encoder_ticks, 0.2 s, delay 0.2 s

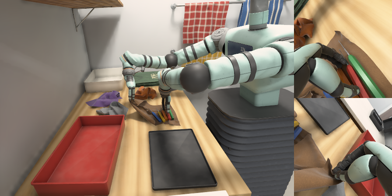R joints 68 29 -32 66 112 -99 -27, 593 -79 889, 5 1 -100, -2 100 1, 0, tips 10 33 105, 18 39 104, 3 42 106. L joints 90 25 -89 92 98 -61 18, 415 -74 809, -2 27 -96, -6 96 27, 50, tips 12 -8 104, 18 -69 105, 3 -71 105. Torso joints 209. Base. Camera 551 714 1258, -4 -90 -43, -100 7 -5
2817,2383,1684,2802,3325,924,1741,0,10,33,105,18,39,104,3,42,106,3076,2328,1038,3099,3165,1353,2247,50,12,-8,104,18,-69,105,3,-71,105,209,0,0,2048

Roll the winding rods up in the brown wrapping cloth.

2817,2383,1684,2801,3325,924,1740,0,16,62,90,15,22,96,4,31,99,3078,2326,1035,3097,3166,1349,2250,52,12,-8,104,18,-74,105,4,-70,105,209,0,0,2048
